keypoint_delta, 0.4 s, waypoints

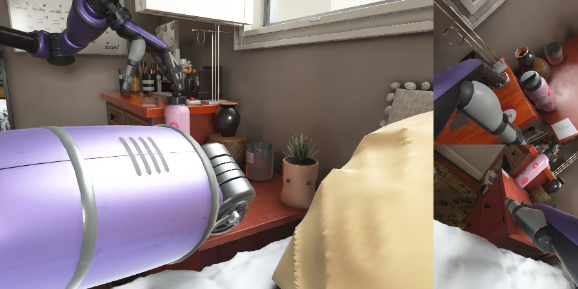R -20 411 570, 11 98 19, -14 -18 97, 52, tips 97 182 130, 47 251 169, 8 269 178, -30 254 170, -69 215 149. L -240 56 1156, 0 100 0, -86 0 -50, 168, tips 26 19 216, 37 -182 218, 7 -183 219, -22 -184 213, -49 -181 180. Camera 981, 0 23 97, 100 0 0

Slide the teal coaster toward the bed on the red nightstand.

R502508490498496499502509470t500500500i500496504m501488512 L500500500
